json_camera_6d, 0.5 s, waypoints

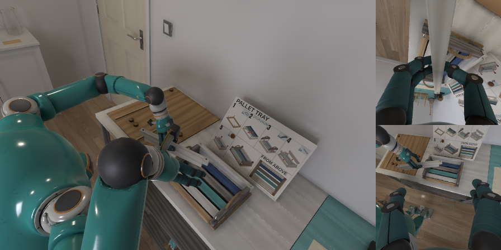R -36 92 538, 22 17 96, 86 43 -27, 126, tips 0 -75 146, 12 74 147, -12 74 147. L -65 88 959, 26 84 47, 48 -54 70, 14, tips 0 16 145, 12 -16 146, -12 -15 147. Base. Camera 1683, 10 -75 -66
{"right": {"position": [-0.036, 0.092, 0.538], "rotation": [0.461, -0.886, 0.048, 0.860, 0.432, -0.274], "gripper": 0.126, "thumb": [0.000, -0.075, 0.146], "index": [0.012, 0.074, 0.147], "middle": [-0.012, 0.074, 0.147]}, "left": {"position": [-0.065, 0.088, 0.959], "rotation": [-0.840, -0.041, 0.541, 0.476, -0.536, 0.697], "gripper": 0.014, "thumb": [0.000, 0.016, 0.145], "index": [0.012, -0.016, 0.146], "middle": [-0.012, -0.015, 0.147]}, "base": [0.000, 0.000, 0.000]}

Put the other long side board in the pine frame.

{"right": {"position": [-0.036, 0.092, 0.537], "rotation": [0.460, -0.886, 0.048, 0.860, 0.432, -0.273], "gripper": 0.126, "thumb": [0.000, -0.075, 0.146], "index": [0.012, 0.074, 0.147], "middle": [-0.012, 0.074, 0.147]}, "left": {"position": [-0.002, 0.210, 0.887], "rotation": [-0.650, -0.176, 0.740, 0.738, -0.378, 0.559], "gripper": 0.000, "thumb": [0.000, -0.006, 0.135], "index": [0.012, 0.001, 0.139], "middle": [-0.012, 0.004, 0.139]}, "base": [0.000, 0.000, 0.000]}
